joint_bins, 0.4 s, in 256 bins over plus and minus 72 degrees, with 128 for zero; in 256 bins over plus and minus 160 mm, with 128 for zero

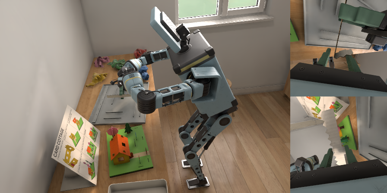R joints 91 35 -72 94 -63 40 -142, 543 5 177, 8 93 -37, -3 -37 -93, 38. L joints 120 28 -90 107 -79 70 -107, 445 8 187, -4 -37 -93, -9 -93 37, 50. Torso joints 418. Base. Camera 351 1296 1036, 2 -82 -57, -99 4 -10

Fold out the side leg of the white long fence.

128 128 128 128 128 128 128 1 126 126 129 116 130 130 118 116 128 128 128 128
